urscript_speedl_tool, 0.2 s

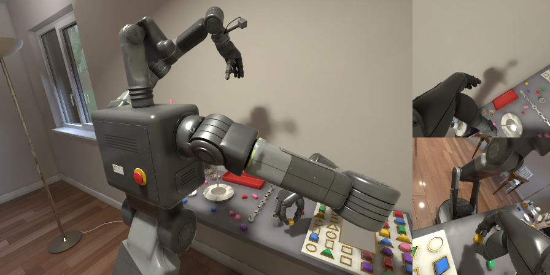R 259 532 640, 0 100 0, -100 0 -4, 18, tips 15 30 124, 24 62 125, 6 63 125, -10 43 56, -22 42 51. L 116 17 900, 0 100 0, -58 0 -81, 96, tips 15 12 123, 21 -106 124, 4 -106 125, -13 -107 122, -28 -104 102. Base. Camera 608, -3 29 96, 100 9 0

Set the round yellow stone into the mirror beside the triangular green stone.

speedl(in_tool([0.184, -0.094, 0.037, -0.01, -0.02, -0.28]), a=5) # right
rq_move(247) # right
set_thumb([0.000, 0.000, 0.000]) # right
set_index([0.000, 0.000, 0.000]) # right
set_middle([0.000, 0.000, 0.000]) # right
set_ring([0.000, 0.000, 0.000]) # right
set_little([0.000, 0.000, 0.000]) # right
speedl(in_tool([0.000, 0.000, 0.000, 0.00, 0.00, 0.00]), a=5) # left
rq_move(0) # left
set_thumb([0.000, 0.000, 0.000]) # left
set_index([0.000, 0.000, 0.000]) # left
set_middle([0.000, 0.000, 0.000]) # left
set_ring([0.000, 0.000, 0.000]) # left
set_little([0.000, 0.000, 0.000]) # left
set_base([0.000, 0.000, 0.00])
